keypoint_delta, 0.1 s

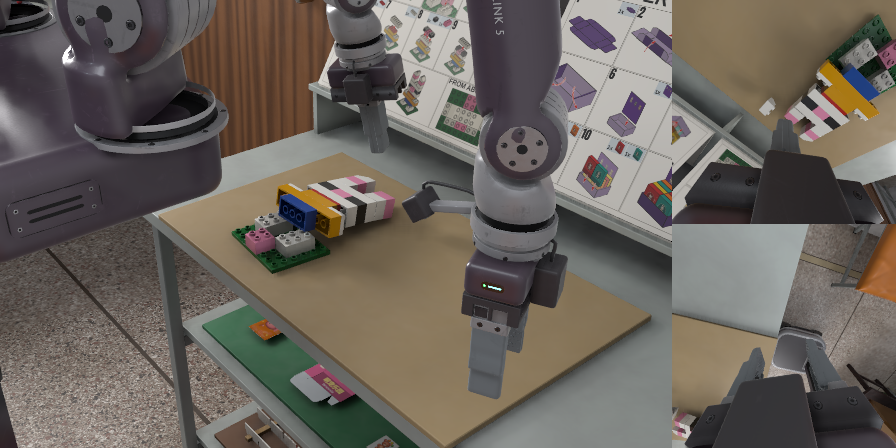R 141 479 587, -1 100 0, -44 0 -90, 60. L 57 484 1079, 19 98 1, -91 17 37, 0. Base. Camera 639, 0 50 87, 100 1 0

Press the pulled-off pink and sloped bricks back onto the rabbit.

R500500499500500500500500500 L507516505505500501514496502 B500500500
